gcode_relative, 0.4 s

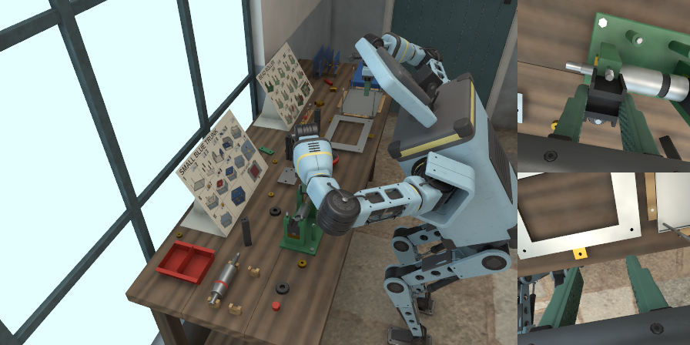R 381 -400 204, 0 0 -100, 3 -100 0, 46. L 464 235 154, -1 0 -100, 0 100 0, 32. Base. Camera 153 1275 1083, 33 -71 -62, -93 -37 -7

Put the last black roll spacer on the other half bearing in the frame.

T2 G91 G1 X0.2 Y0.0 Z-9.7 A0.0 B0.0 C0.0 S19.9
